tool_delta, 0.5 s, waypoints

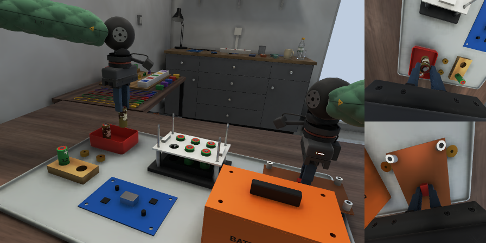R 314 335 469, 0 100 0, 37 0 93, 18. L -173 239 683, 0 100 0, -37 0 -93, 25. Camera 389, 2 38 92, 100 -5 0

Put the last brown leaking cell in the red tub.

R500500500500500500493 L490498564500500500492
